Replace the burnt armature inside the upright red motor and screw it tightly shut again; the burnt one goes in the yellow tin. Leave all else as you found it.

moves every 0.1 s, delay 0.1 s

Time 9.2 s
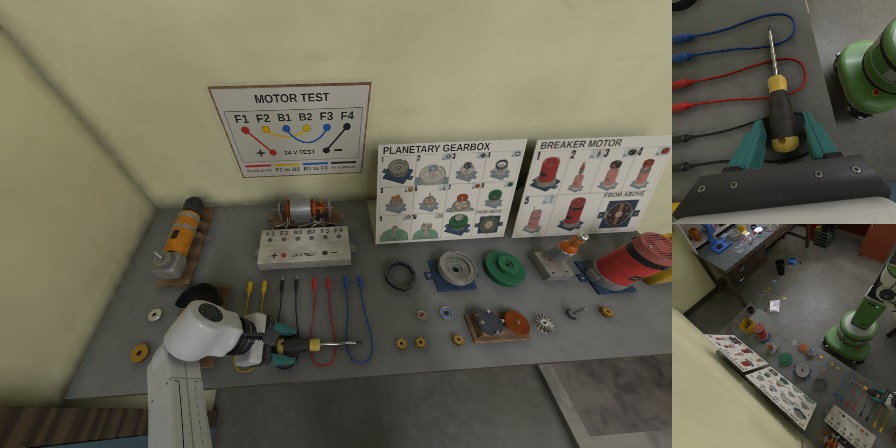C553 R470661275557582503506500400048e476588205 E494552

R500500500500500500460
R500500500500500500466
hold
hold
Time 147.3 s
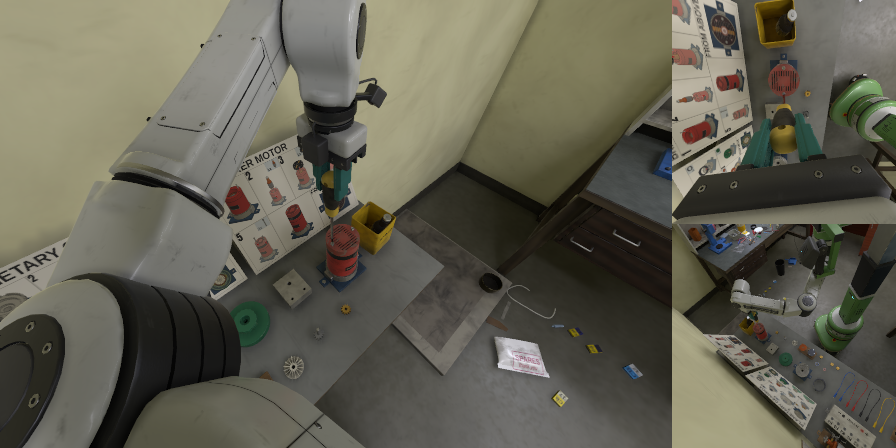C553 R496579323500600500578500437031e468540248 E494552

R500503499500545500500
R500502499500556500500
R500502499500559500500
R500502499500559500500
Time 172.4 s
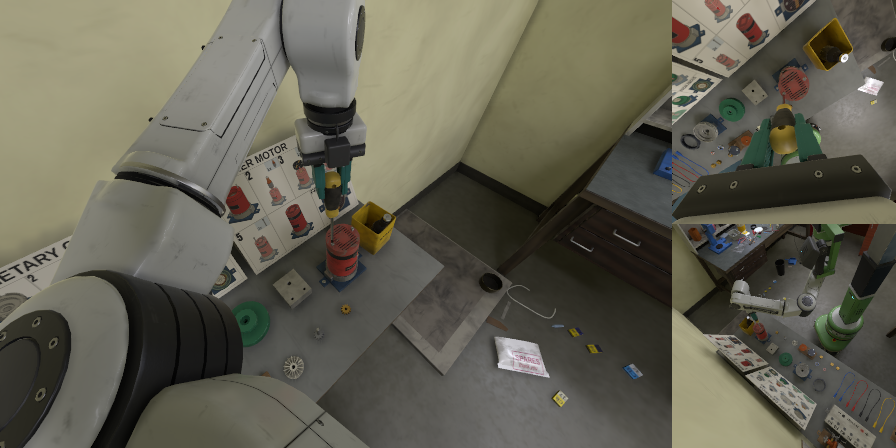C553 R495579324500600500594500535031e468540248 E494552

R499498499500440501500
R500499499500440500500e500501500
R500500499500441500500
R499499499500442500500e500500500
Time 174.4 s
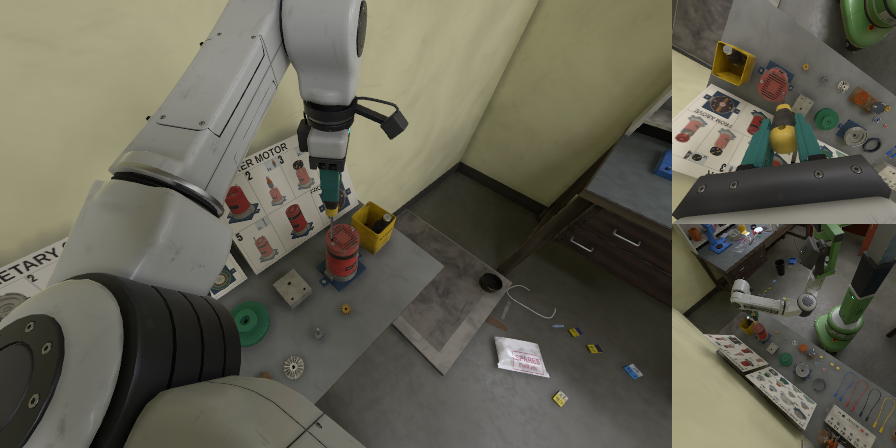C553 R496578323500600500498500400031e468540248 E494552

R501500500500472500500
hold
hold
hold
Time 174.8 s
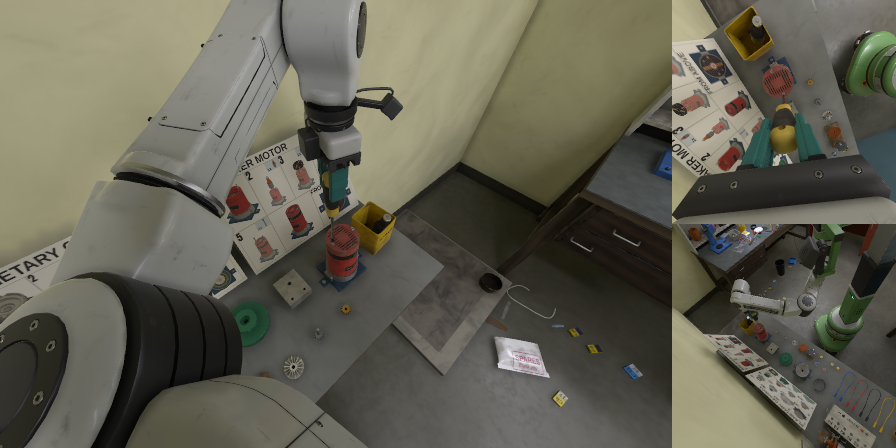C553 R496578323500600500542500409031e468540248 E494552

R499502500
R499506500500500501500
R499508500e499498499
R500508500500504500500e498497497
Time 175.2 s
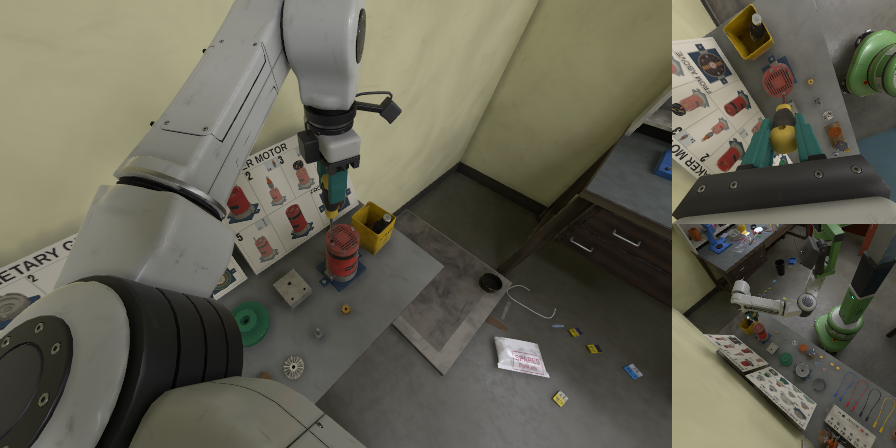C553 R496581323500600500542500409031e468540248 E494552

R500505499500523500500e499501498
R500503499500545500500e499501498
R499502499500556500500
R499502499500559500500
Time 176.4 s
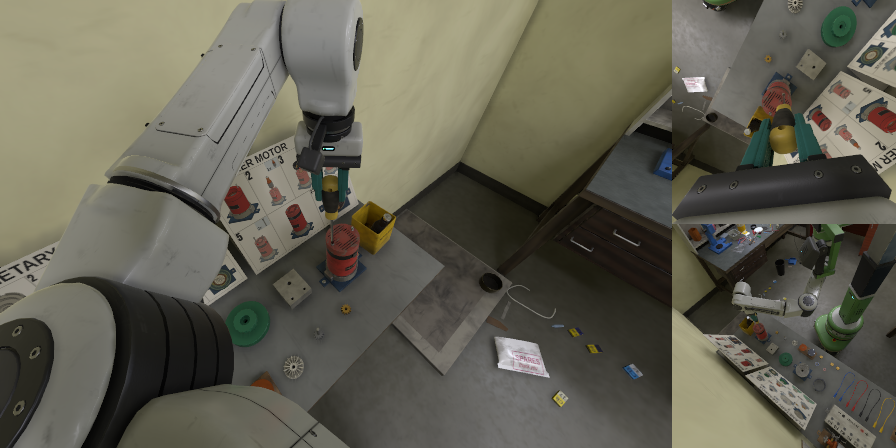C553 R495581323500600500403500525031e467540247 E494552

R500502500500560500500
R500502501500561500500
R500502501500561500500
R500502501500560500500
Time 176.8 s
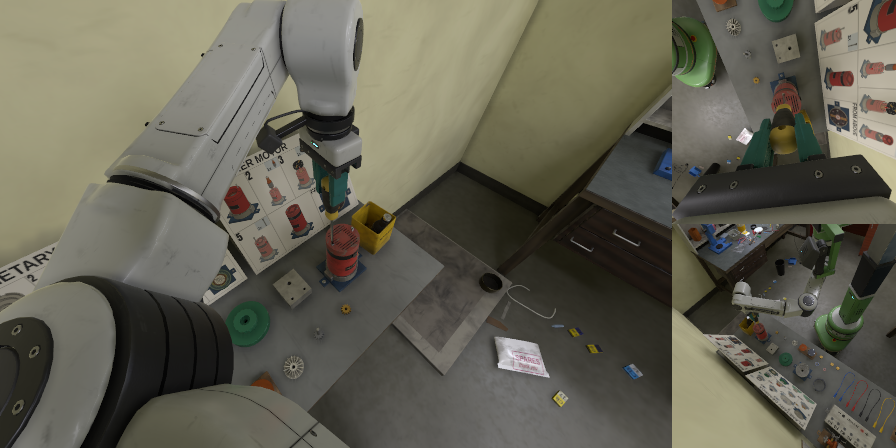C553 R495581323500600500448500585031e467539247 E494552

R501502500500559500500
R501502500499559500500e502506502
R501502500499559500500
R501502500499560500500
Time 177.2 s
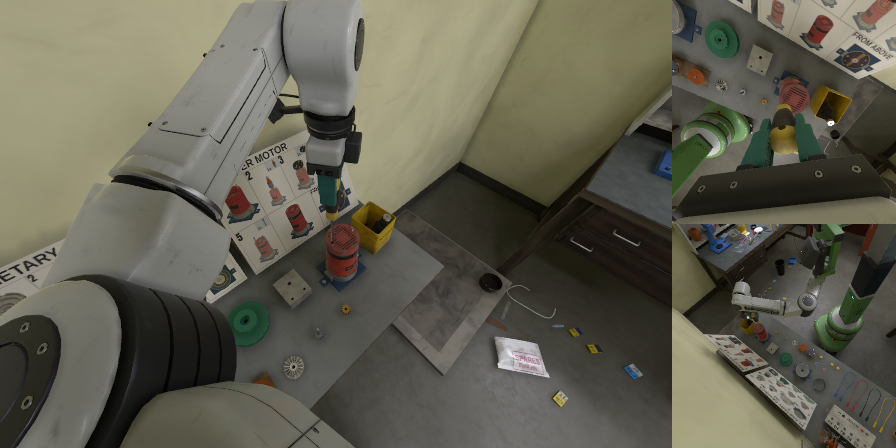C553 R495582323499600500541500591031e468540247 E494552

R501502500499561500500
R501502500499562500500
R500500499499553500500
R500494499500530500500e501501502
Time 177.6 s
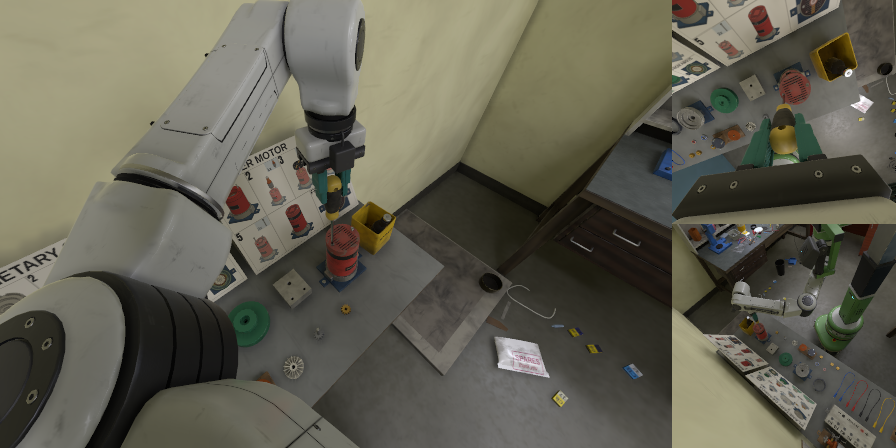C553 R495582324500600500593500538031e468540248 E494552

R500490499500501500500
R500490500499469500500
R500494500499448500500
R499498500500442500500e500499500
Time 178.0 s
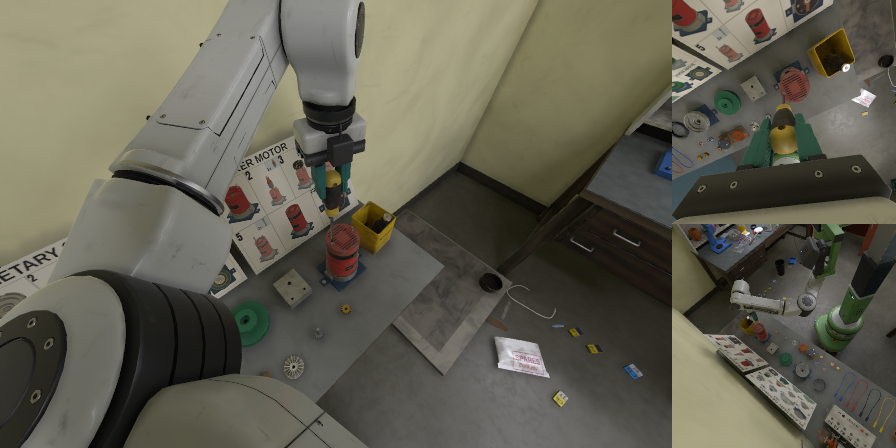C553 R495578323500600499580500559031e468541249 E494552

R499499499500442501500
R499499499500442501500e499497499
R500500499500441500500e499498499
R499499499500440500500
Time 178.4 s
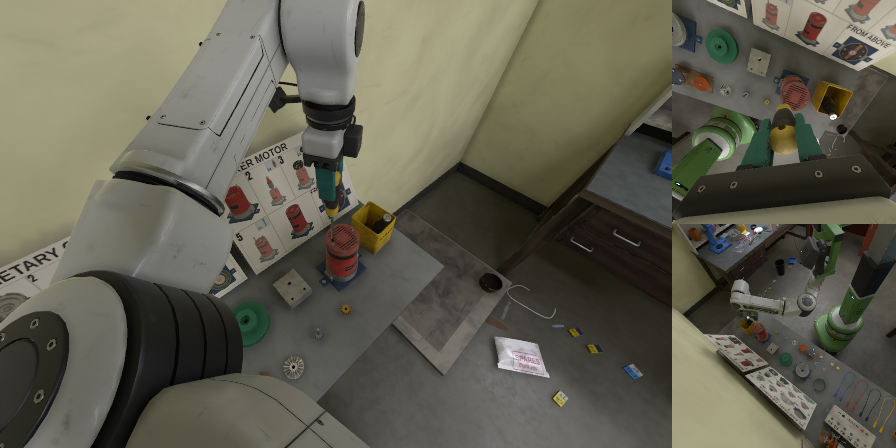C553 R495578323500600500508500600031e468540248 E494552

R500499499500440500500e500500500
R501500499500440500500
R500499499500441501500e500500500
R500500499500440500500
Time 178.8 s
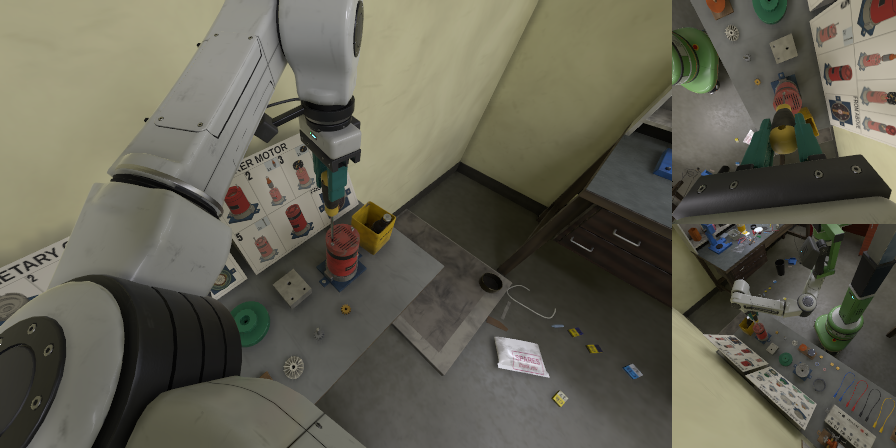C553 R495578323500600500437500577031e468540248 E494552

R501500499500439500500
R501500499500439500500e502506502
R501499499500439500500e500500500
R501499500500440500500e499494500
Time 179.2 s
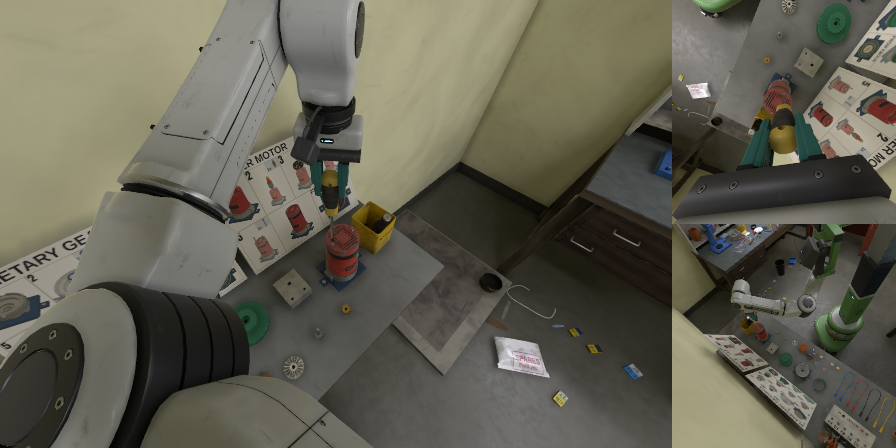C553 R495578323500600500401500489031e468543248 E494552

R501499500500441500500
R501499500500441500500e499496499
R501500500500441500500e498493498
R500499500500442500500e499494500
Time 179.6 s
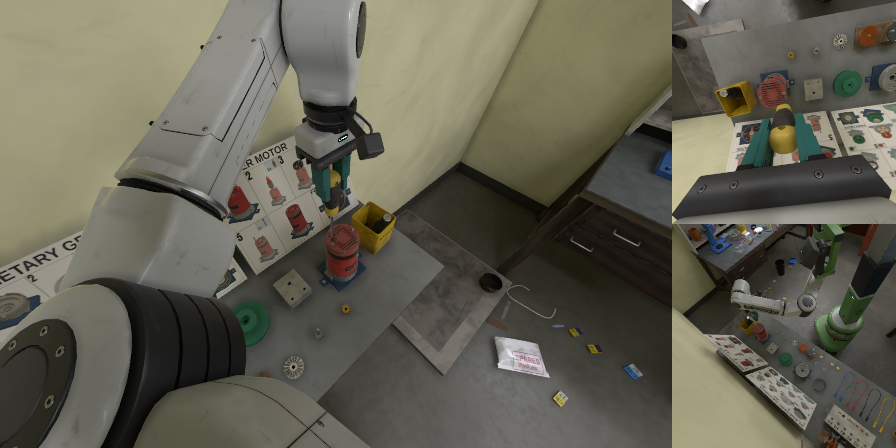C553 R495578323500600500435500424031e468542248 E494552

R501500500500442500500e500500500
R501499500500441500500e500499500
R501499501500440500500
R500499501500456500500
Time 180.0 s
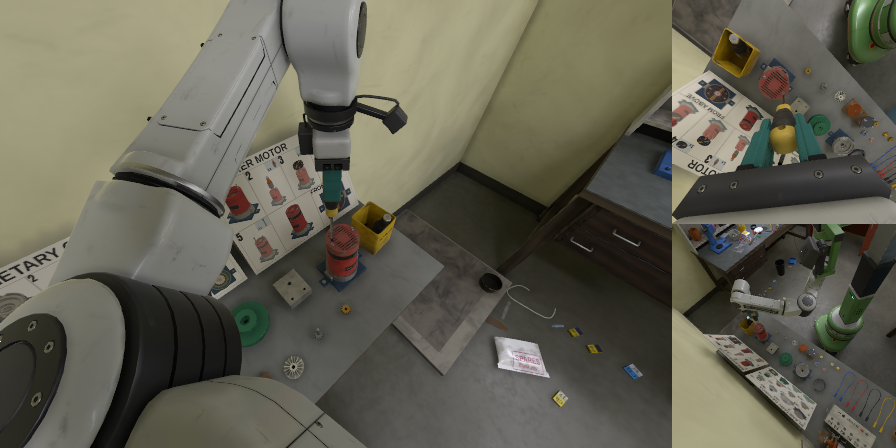C553 R496578323500600500515500401031e468540248 E494552

R500500500500480500500
hold
hold
R501503500e498495498
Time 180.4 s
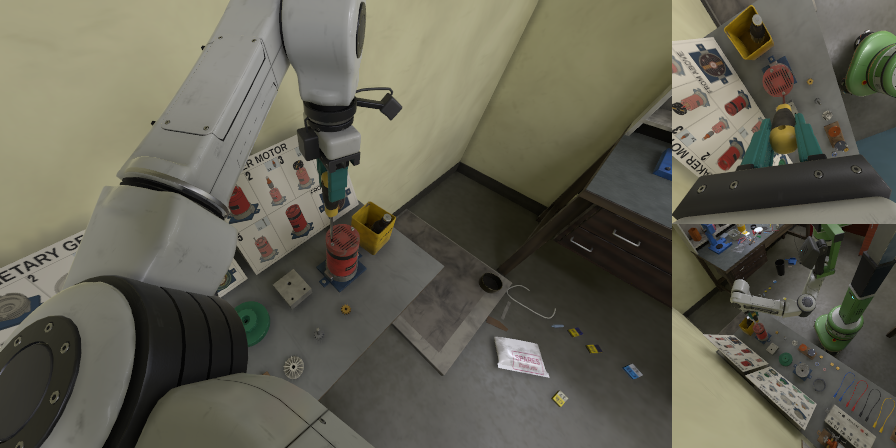C553 R495578323500600500543500410031e468542248 E494552

R501506500e498495498
R500508500e499498499
R500508500501504500500
R500506500501525500500
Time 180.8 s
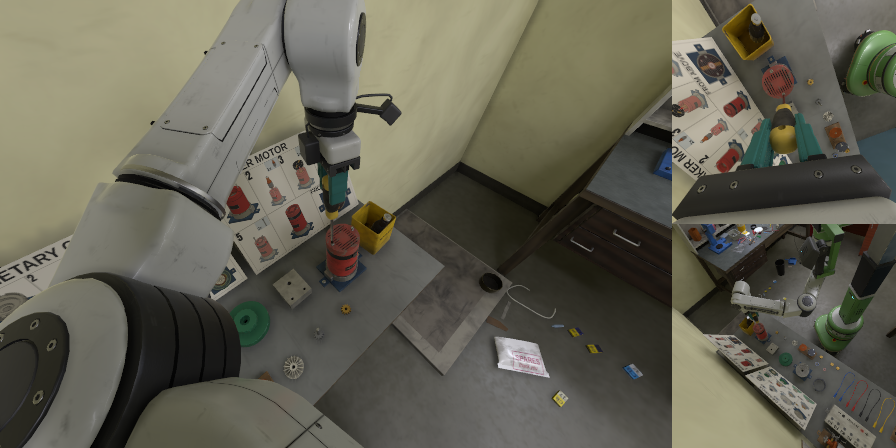C553 R496581323500600500540500409031e468541247 E494552

R500503499500547500500
R500503499500558500500
R500503499500559500500
R499503500500559500500
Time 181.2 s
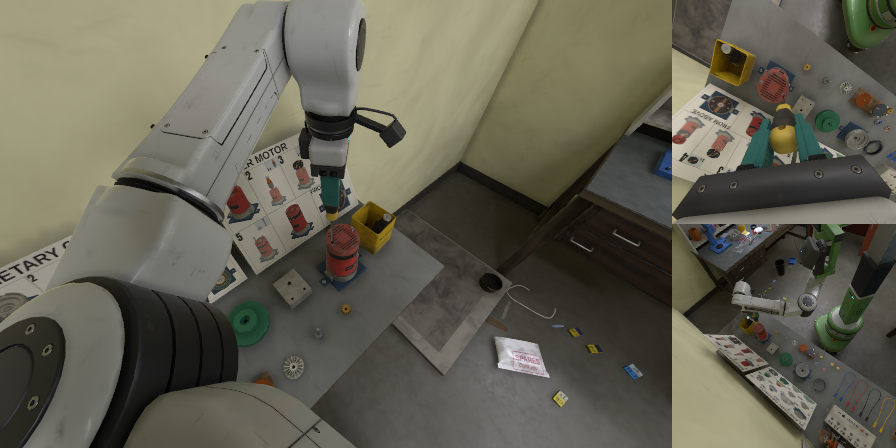C553 R496581323500600500467500406031e467540247 E494552

R499503500500559500500
R499503500500560500500
R499503500500561500500
R499503500500561500500
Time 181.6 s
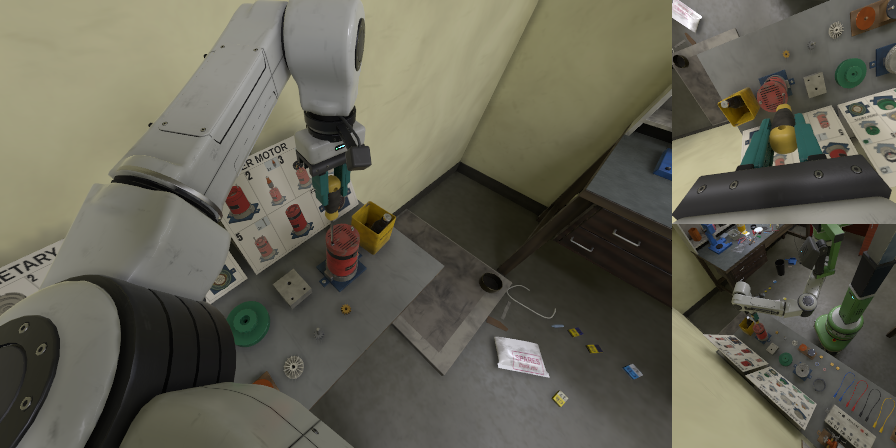C553 R495581323500600500407500464031e467540247 E494552

R499503500500560500500
R499503500500559500500
R499503500500559500500
R500503500500559500500
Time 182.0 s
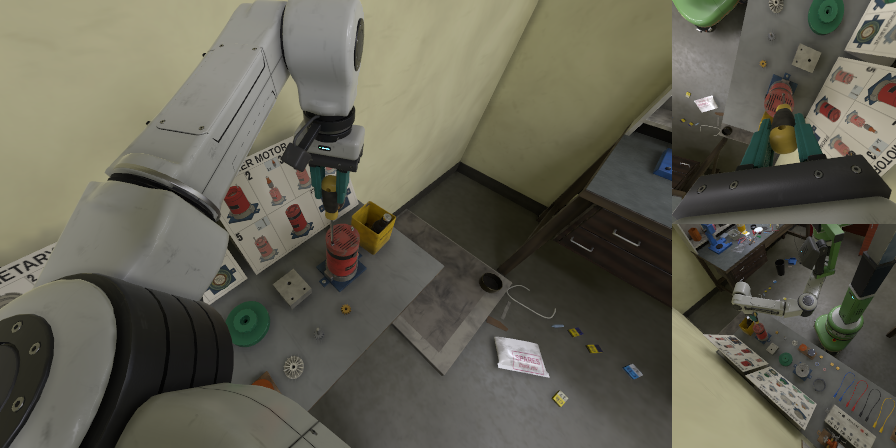C553 R495581323500600500412500547031e467539247 E494552

R500503500500559500500e501504501
R500503501500560500500
R500503501500561499500
R500503501500561500500e501504501
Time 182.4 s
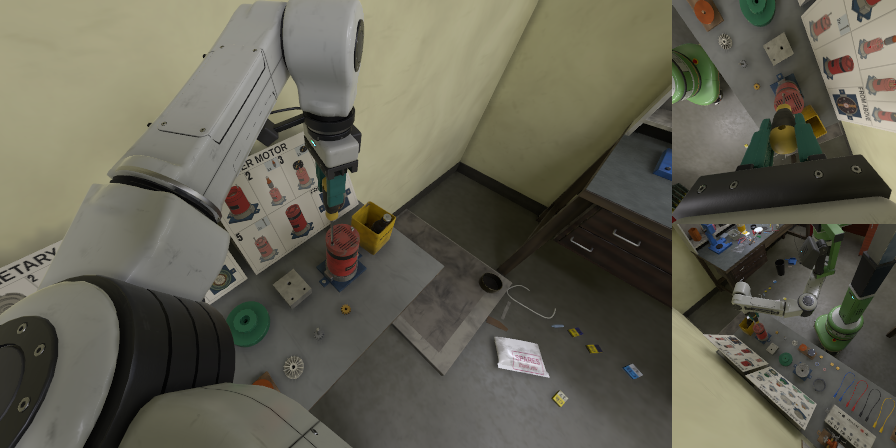C553 R495582323500600500478500598031e467540247 E494552

R501503500500561500500
R501503500500561500500
R501503500500562500500
R501503500499563500500
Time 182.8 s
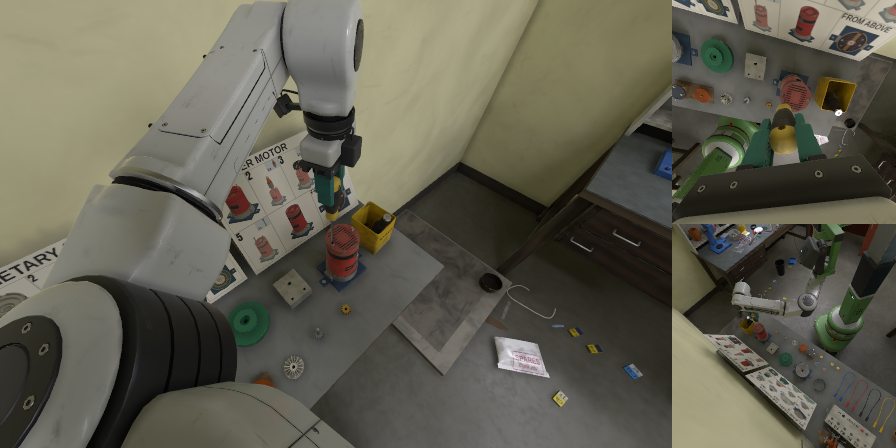C553 R495582324500600501560500580031e467540247 E494552

R501503500499564500500
R501503499500553500500e501505501
R501503499500530500500
hold
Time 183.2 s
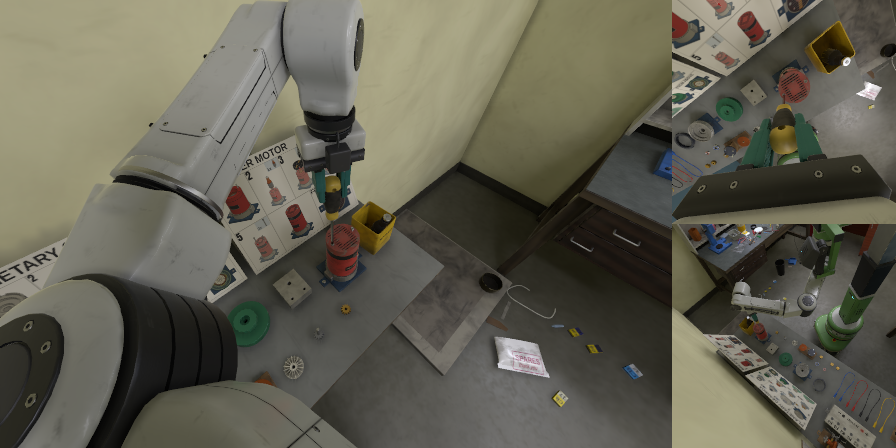C553 R495581324500600501596500528031e467540247 E494552

hold
R501503500499516500500
R501501500499527500500
R501493499500522500500e501500502
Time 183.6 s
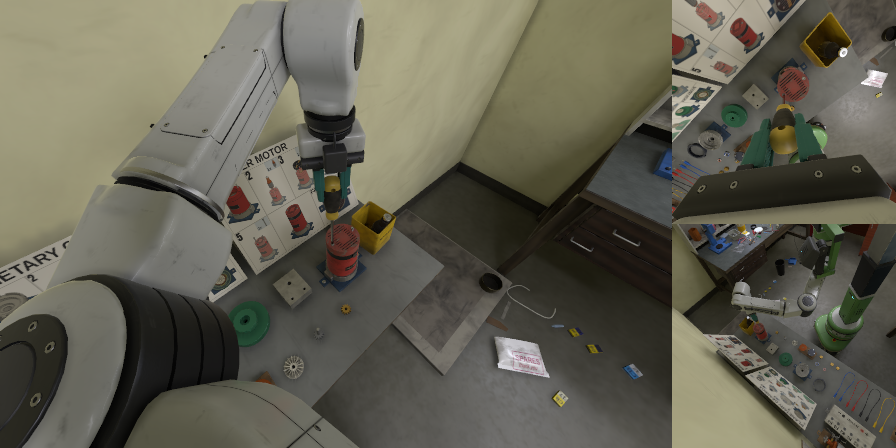C553 R495581324500600500600500509031e468540248 E494552

R501485499500507500500e501498502
R501483500500481500500e502497504
R501483501500457500500e502496504
R501498502499443500500e502498504
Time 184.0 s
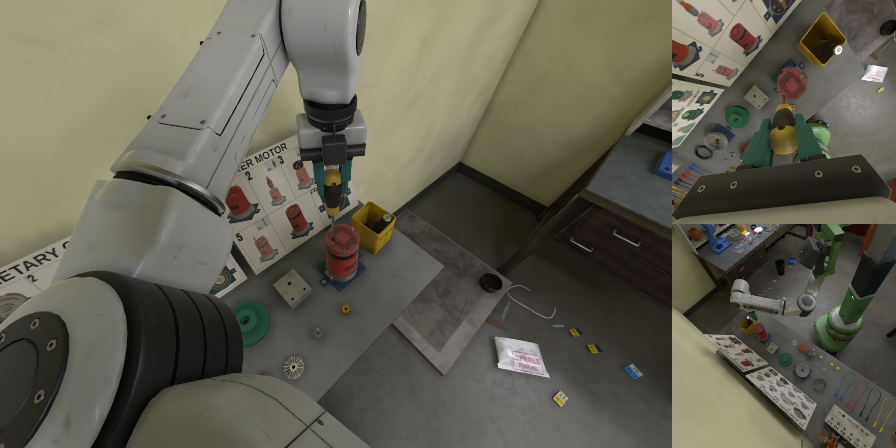C553 R496577324500600500595500532031e468540249 E494552

R503501503499441500500
R505499504500441501500e503500505
R506500505500441501500e503499505
R506500506500441500500e504498507
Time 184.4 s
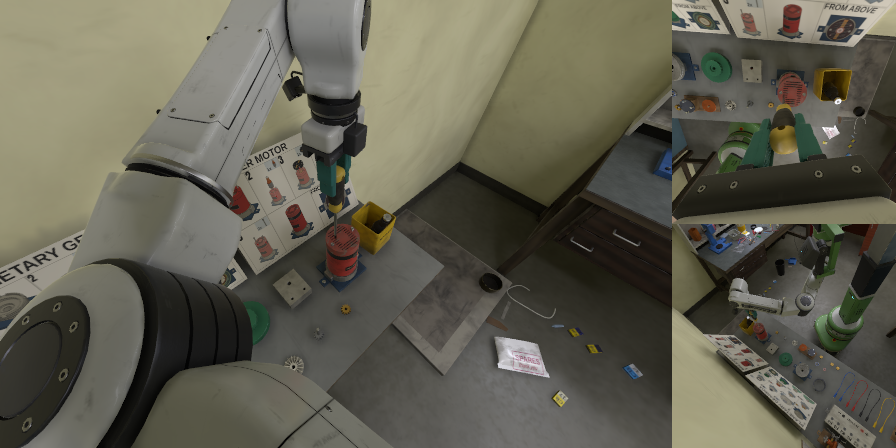C553 R497577325500600500537500593031e470540251 E494552

R507500506500441500500e504500506
R508499506500441500500e504497507
R509499506500441500500e505499508
R509499506500441500500e505498508
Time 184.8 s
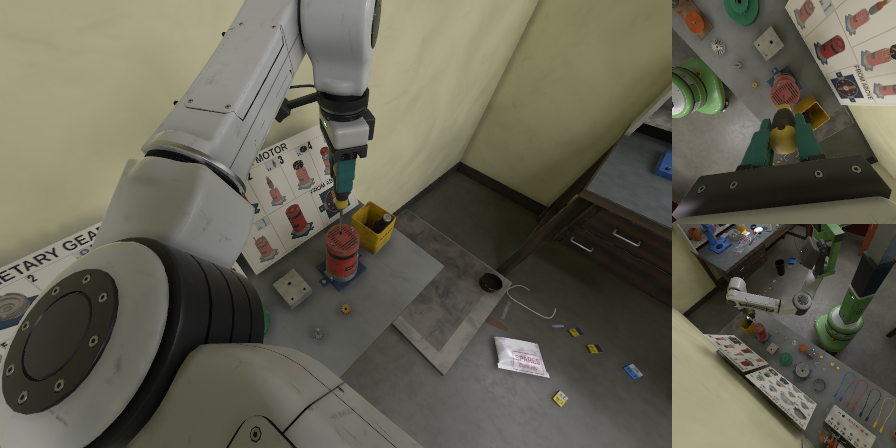C553 R500577328500600500463500593031e471539253 E494552

R509500506500441500500e506500509
R509499506500441500500e506502508
R509500506500441500500e505499507
R508499506500441500500e505499507
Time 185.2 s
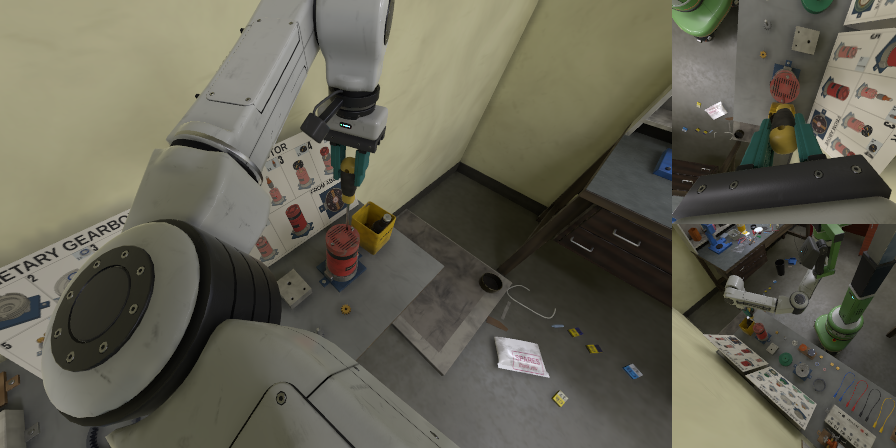C553 R504577331500600500403500522031e474539257 E494552

R508499505500441500500e504497506
R508500504500441500500e503498504
R506499504500441500500e504500505
R504499503500440500500e503499504
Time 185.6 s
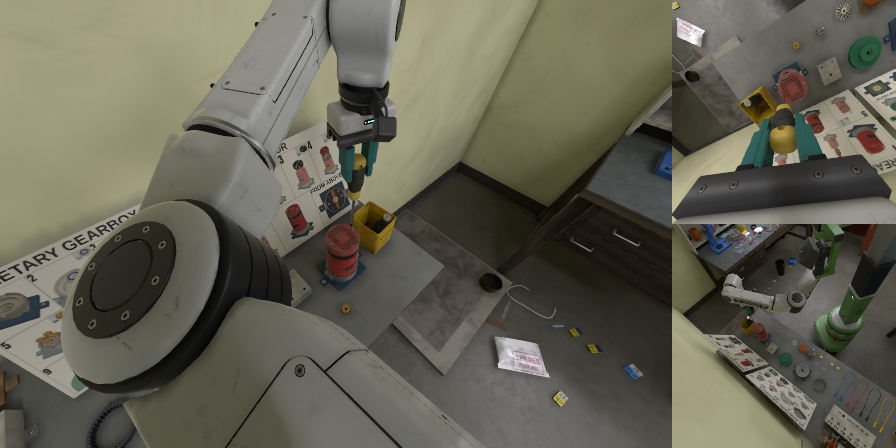C553 R507577333500600500414500450031e475538259 E494552

R503500502500440500500e502499503
R502499501500441500500e500498500
R501499501500441500500
R500499501500441500500e501501501
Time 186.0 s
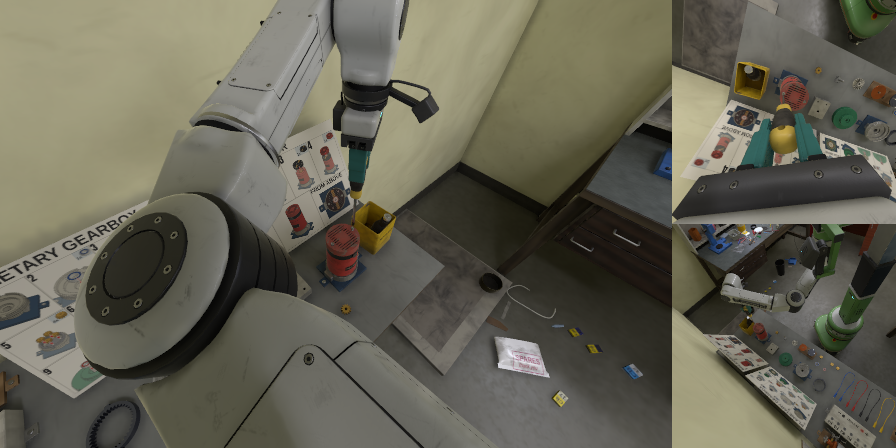C553 R508577334500600500483500402031e476538260 E494552

R500500500500441500500e499498499
R500499500500441500500
R500500500500445500500e500501500
R500500501500465500500
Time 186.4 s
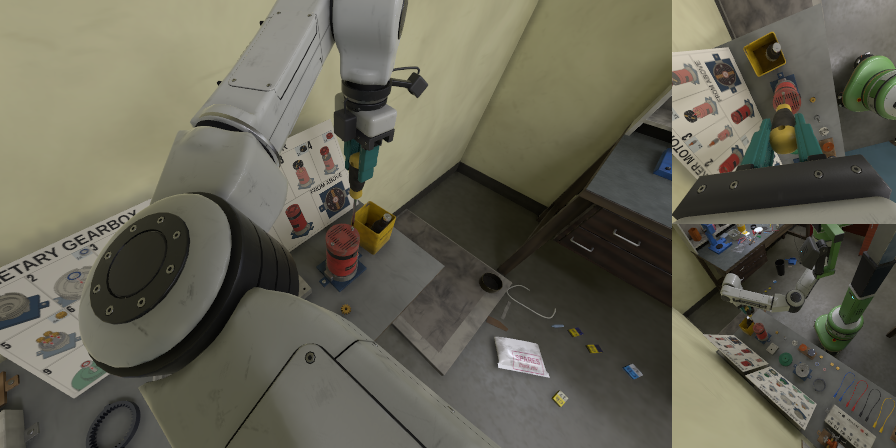C553 R508577334500600500570499429031e476539260 E494552

R500499500500486501500
hold
hold
R500503500
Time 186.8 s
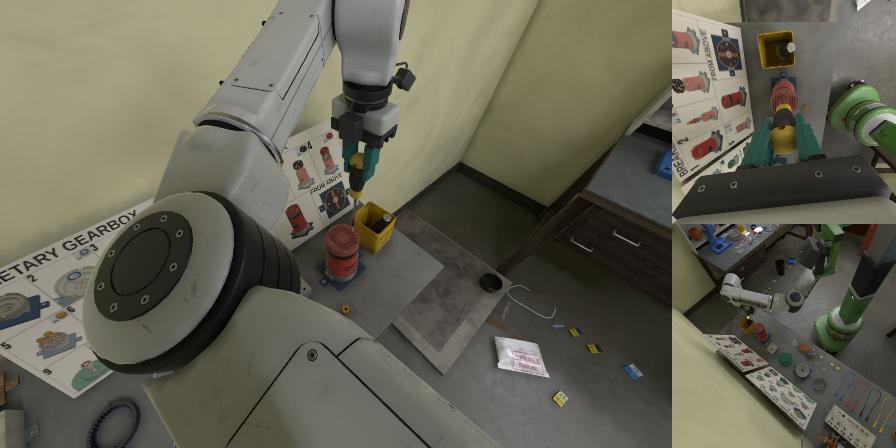C553 R508577334500600500578500438031e476538261 E494552

R499507500
R500509500
R500508500501504500500
R500505500501525500500
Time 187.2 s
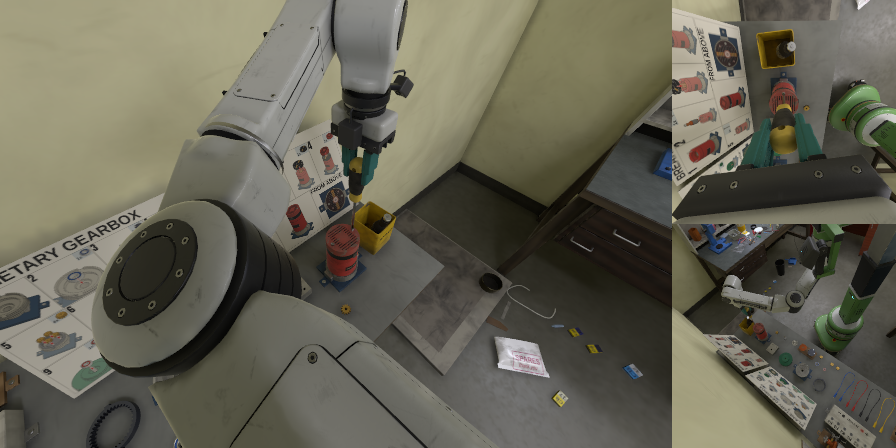C553 R508580334500600500577500436031e476540260 E494552

R500503499500548500500e497491498
R500502499500559500500
R500502499500561500500
R500502499500561501500
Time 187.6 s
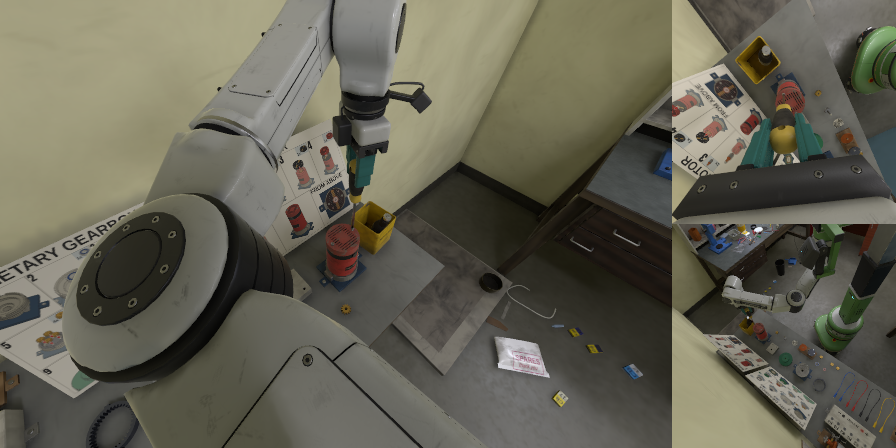C553 R508580334500600500522500402031e475538260 E494552

R500502499500560500500
R499503499500560500500
R499503500500561500500
R499503500500561500500
